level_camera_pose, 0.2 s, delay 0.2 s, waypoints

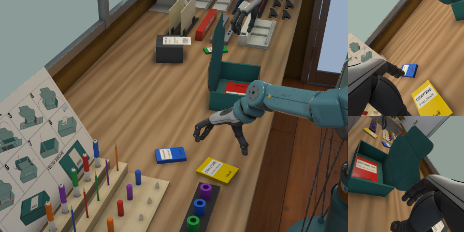R 276 722 1706, -11 99 -8, -78 -14 -61, 47, tips 15 16 124, 21 78 125, 4 78 126. L 138 777 1037, -1 100 -2, 86 0 -51, 96, tips 15 21 118, 21 -111 122, 4 -116 121. Base. Camera 879, 0 55 84, 100 -1 0
R569680676489599492422486439047t500500500i500500500m500500500 L534694509499600498586500449096t500500500i500500500m500500500 B500500500

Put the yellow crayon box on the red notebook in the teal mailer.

R569681676489599492422486439047 L538696506498600501587503451096i500497497
